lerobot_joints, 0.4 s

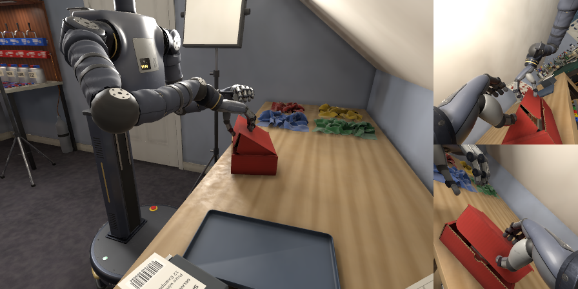R joints 61 36 -86 122 15 -60 64, 483 8 892, 26 18 -95, 79 53 32, 45, tips 15 17 124, 21 78 126, 4 76 124, -12 73 122, -27 75 109. L joints -4 17 16 110 107 -74 -70, 438 170 937, 34 -77 -54, -23 49 -84, 55, tips 15 -12 125, 21 -82 125, 4 -82 125, -13 -83 122, -28 -85 109. Torso joints 681. Base. Camera 684 -795 1177, -32 87 -39, 94 35 0
{"right_j1.pos": 60.5, "right_j2.pos": 35.8, "right_j3.pos": -85.7, "right_j4.pos": 122.2, "right_j5.pos": 15.0, "right_j6.pos": -59.8, "right_j7.pos": 64.4, "right_grip.pos": 47, "right_thumb_x.pos": 14.6, "right_thumb_y.pos": 16.8, "right_thumb_z.pos": 124.4, "right_index_x.pos": 21.3, "right_index_y.pos": 77.7, "right_index_z.pos": 125.5, "right_middle_x.pos": 4.1, "right_middle_y.pos": 76.1, "right_middle_z.pos": 124.5, "right_ring_x.pos": -12.5, "right_ring_y.pos": 72.6, "right_ring_z.pos": 121.6, "right_little_x.pos": -27.3, "right_little_y.pos": 74.7, "right_little_z.pos": 109.0, "left_j1.pos": -3.8, "left_j2.pos": 17.0, "left_j3.pos": 15.5, "left_j4.pos": 110.1, "left_j5.pos": 107.4, "left_j6.pos": -73.9, "left_j7.pos": -69.8, "left_grip.pos": 58, "left_thumb_x.pos": 14.8, "left_thumb_y.pos": -11.6, "left_thumb_z.pos": 124.6, "left_index_x.pos": 21.2, "left_index_y.pos": -82.1, "left_index_z.pos": 125.1, "left_middle_x.pos": 4.1, "left_middle_y.pos": -81.9, "left_middle_z.pos": 125.1, "left_ring_x.pos": -12.6, "left_ring_y.pos": -83.1, "left_ring_z.pos": 121.8, "left_little_x.pos": -27.5, "left_little_y.pos": -85.3, "left_little_z.pos": 109.1, "t1.pos": 680.9, "forward.pos": 0.0, "left.pos": 0.0, "turn_left.pos": 0.0}

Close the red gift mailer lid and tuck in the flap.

{"right_j1.pos": 55.7, "right_j2.pos": 37.1, "right_j3.pos": -85.2, "right_j4.pos": 122.9, "right_j5.pos": 4.2, "right_j6.pos": -56.5, "right_j7.pos": 67.5, "right_grip.pos": 27, "right_thumb_x.pos": 15.0, "right_thumb_y.pos": 23.3, "right_thumb_z.pos": 123.4, "right_index_x.pos": 20.3, "right_index_y.pos": 71.8, "right_index_z.pos": 125.2, "right_middle_x.pos": 4.1, "right_middle_y.pos": 74.1, "right_middle_z.pos": 124.5, "right_ring_x.pos": -12.5, "right_ring_y.pos": 71.6, "right_ring_z.pos": 121.6, "right_little_x.pos": -27.3, "right_little_y.pos": 72.7, "right_little_z.pos": 109.0, "left_j1.pos": -3.8, "left_j2.pos": 17.0, "left_j3.pos": 15.5, "left_j4.pos": 110.0, "left_j5.pos": 107.4, "left_j6.pos": -74.0, "left_j7.pos": -69.8, "left_grip.pos": 58, "left_thumb_x.pos": 15.1, "left_thumb_y.pos": -11.0, "left_thumb_z.pos": 124.7, "left_index_x.pos": 20.4, "left_index_y.pos": -81.3, "left_index_z.pos": 125.3, "left_middle_x.pos": 4.1, "left_middle_y.pos": -82.1, "left_middle_z.pos": 125.2, "left_ring_x.pos": -12.5, "left_ring_y.pos": -83.3, "left_ring_z.pos": 121.8, "left_little_x.pos": -27.5, "left_little_y.pos": -84.3, "left_little_z.pos": 109.1, "t1.pos": 680.9, "forward.pos": 0.1, "left.pos": 0.0, "turn_left.pos": 0.0}
